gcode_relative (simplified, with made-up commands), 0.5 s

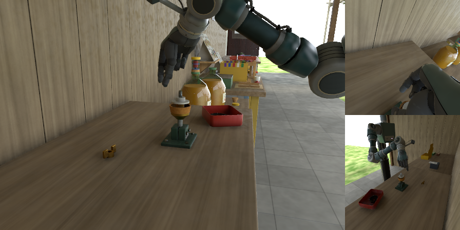R 618 -176 177, 20 13 -97, 70 -71 5, 17, tips 15 24 125, 16 70 125, 6 43 74, -10 40 66, -21 39 60. Camera 275 410 269, 46 -85 -26, -88 -48 1

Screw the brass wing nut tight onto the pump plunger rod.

G91 G1 X29.9 Y50.1 Z-26.1 A-4.2 B3.5 C18.5 S18.4
